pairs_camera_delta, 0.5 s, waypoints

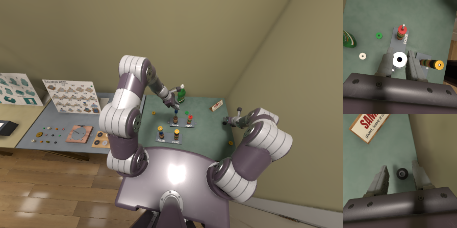R 473 42 955, 6 -7 100, 99 8 -5, 50. L 43 -54 802, 55 43 72, -1 86 -51, 29. Base. Camera 915, 0 -52 -86

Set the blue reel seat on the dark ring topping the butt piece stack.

R: position x=+0 y=+0 z=+0 | L: position x=+0 y=+8 z=+14 rotation rx=+0.0 ry=+0.0 rz=-0.1 grip=-5
